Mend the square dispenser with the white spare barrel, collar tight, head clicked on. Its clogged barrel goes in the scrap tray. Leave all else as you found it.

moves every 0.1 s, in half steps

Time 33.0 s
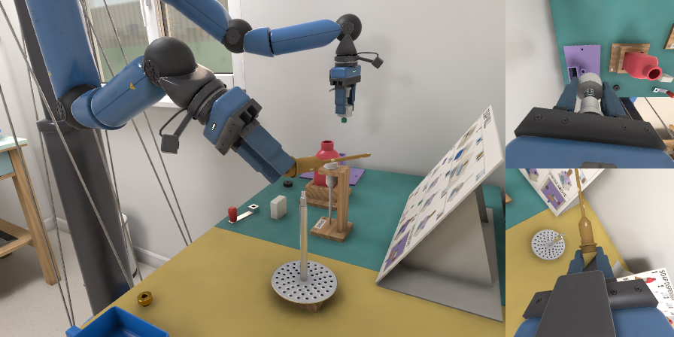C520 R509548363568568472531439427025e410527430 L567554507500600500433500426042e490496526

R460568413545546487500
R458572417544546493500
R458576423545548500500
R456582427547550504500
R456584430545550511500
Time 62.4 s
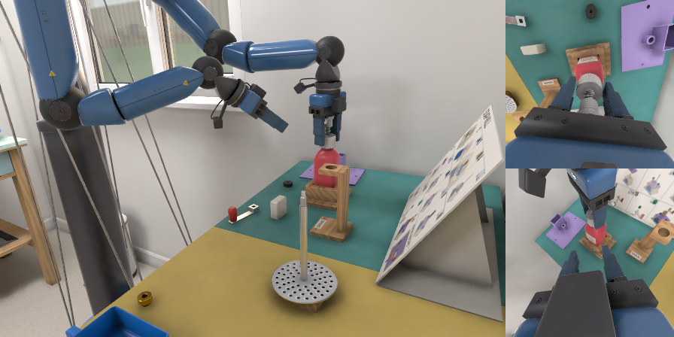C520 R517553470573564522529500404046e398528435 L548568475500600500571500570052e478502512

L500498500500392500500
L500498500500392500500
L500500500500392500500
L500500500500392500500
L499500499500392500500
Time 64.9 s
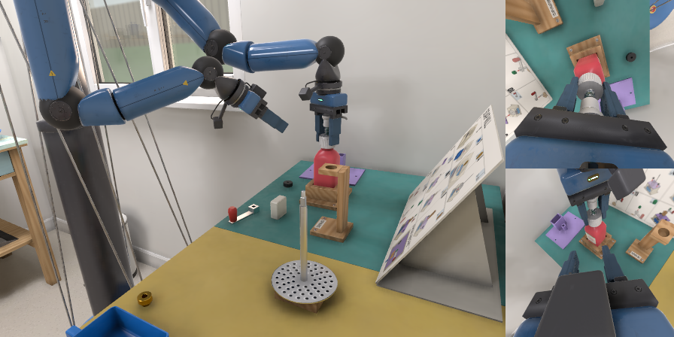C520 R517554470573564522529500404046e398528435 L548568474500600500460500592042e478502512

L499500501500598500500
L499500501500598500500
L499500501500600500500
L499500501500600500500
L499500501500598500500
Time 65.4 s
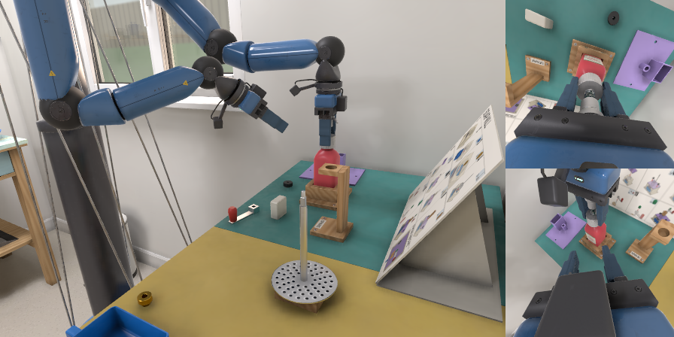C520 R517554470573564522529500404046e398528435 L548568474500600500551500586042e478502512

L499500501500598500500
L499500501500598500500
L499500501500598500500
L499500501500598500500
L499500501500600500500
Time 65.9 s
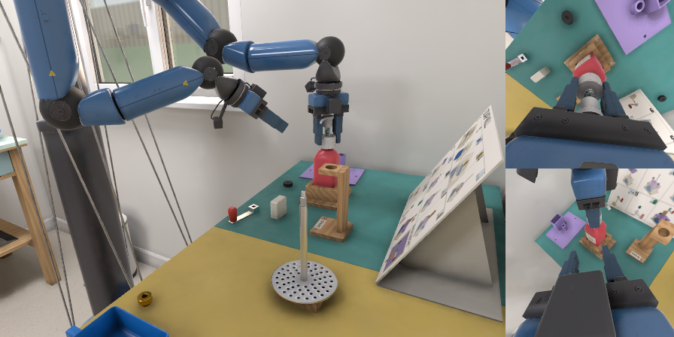C520 R517554470573564522529500404046e398528435 L548568474500600500599500510042e478502512

L499500501500600500500
L499500501500598500500
L499500501500594500500
L499500501500576500500
L499500501500554500500
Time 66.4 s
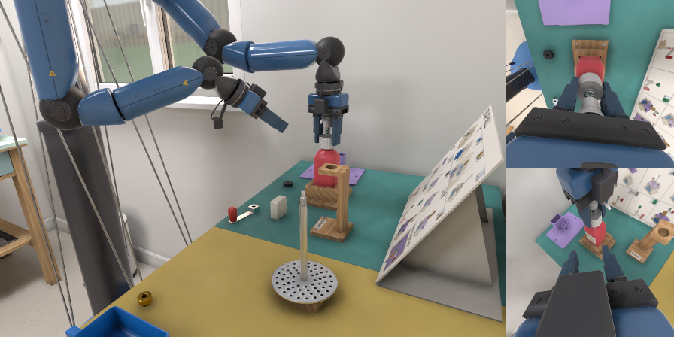C520 R517553470573564522529500404046e398528435 L548568474500600500572500430042e478502512

L499500501500544500500
L499500501500544500500
L499500501500546500500
L499500501500546500500
L499500501500546500500
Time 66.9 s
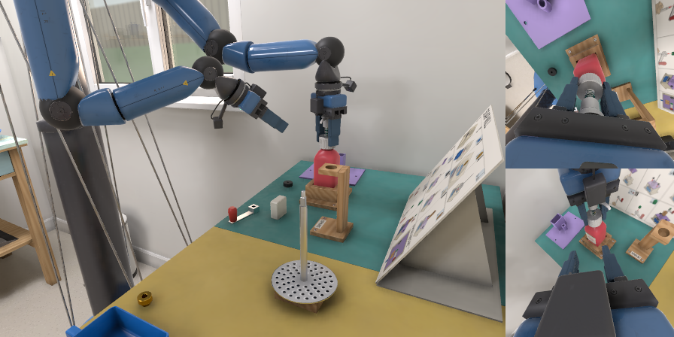C520 R517554470573564522529500404046e398528435 L548568474500600500538500408042e478502512

L499500501500542500500
L499500501500530500500
hold
hold
L497498500500504500533
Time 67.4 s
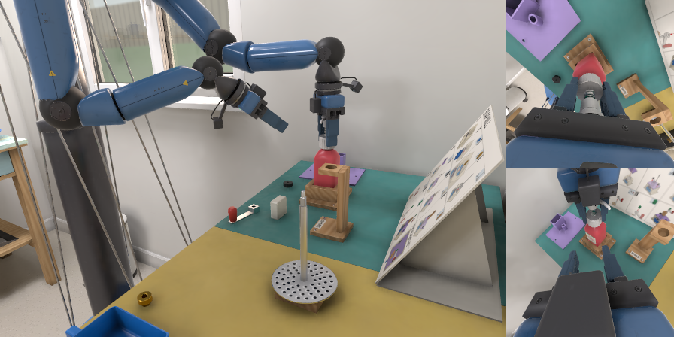C520 R517554470573564522529500404046e398528435 L548568474501600500520500402042e478502512

hold
hold
hold
L499498501
hold
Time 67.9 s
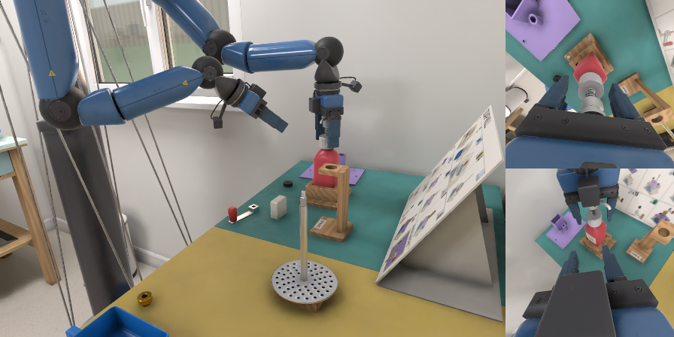C520 R516553471573564522529500404046e398528435 L548568475501600500519500402075e477503512

L500496500
L501482499
L501464499
L500440500
L499422501499500499500
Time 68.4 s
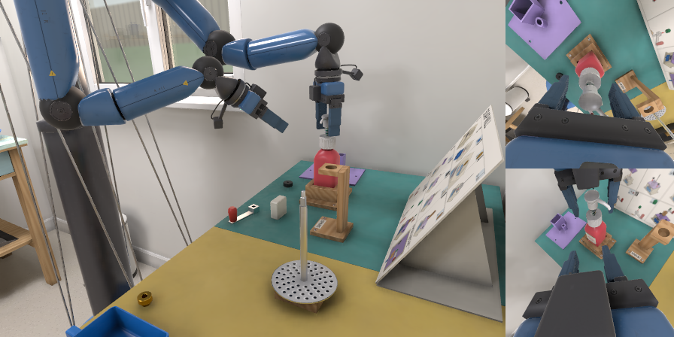C520 R517554470573564522529500404046e398528435 L548558474501600500519500402075e477503513

L494410505492500491500
L491408511486500481500
L485426519478502469500
L480448526470502460500
L473470532465500451500
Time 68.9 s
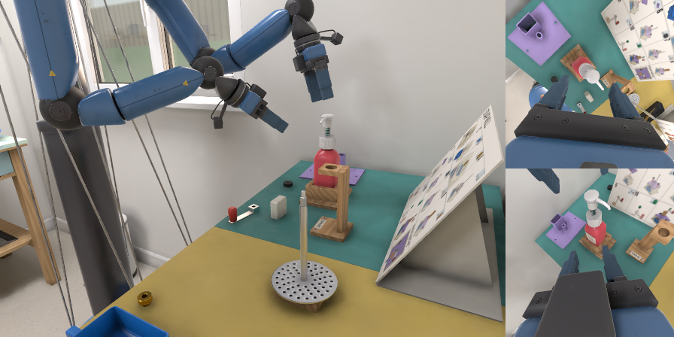C520 R517554470573564522529500404046e398528435 L545538479528594479514474404075e465514521

L470484538463500447500
L468492542466500450500
L468496539473498457500
L474498531482498468500
L483498523490498480500
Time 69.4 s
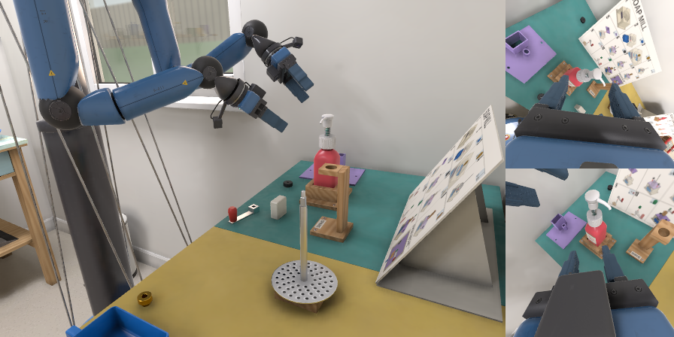C520 R516553471573564522529500404046e398528435 L537536489560569459500449414075e434527538

L492500512495498491500
hold
hold
hold
hold
hold
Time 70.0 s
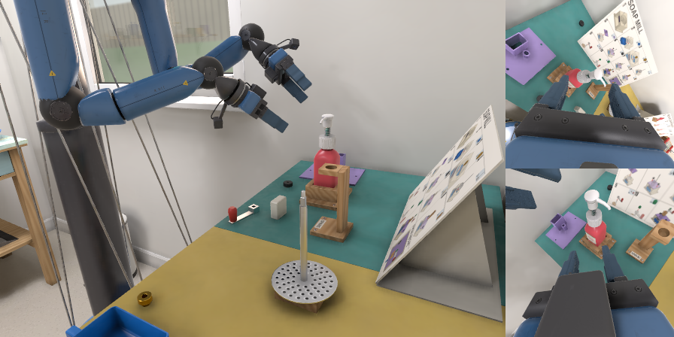C520 R517554471573564522529500404046e398528435 L536536490561567458500447415075e430527539

hold
hold
hold
hold
hold
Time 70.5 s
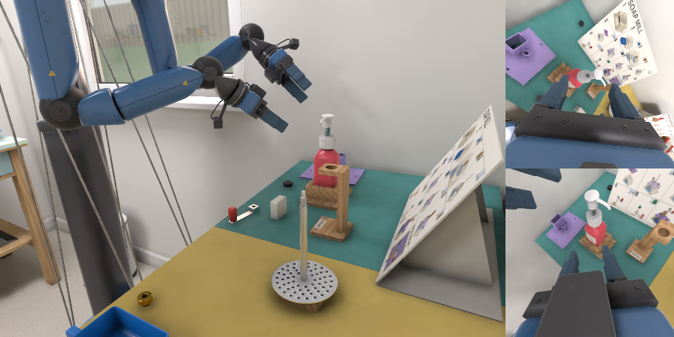C520 R517553470573564522529500404046e398528435 L536536490561567458500447415075e430527539

hold
hold
hold
hold
hold
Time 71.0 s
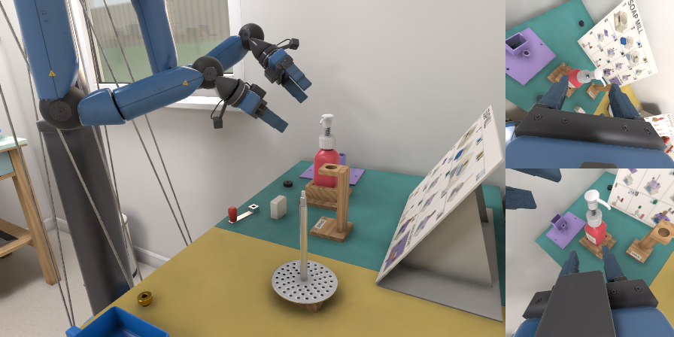C520 R517553471573564522529500404046e398528435 L536536490561567458500447415075e430527539

done
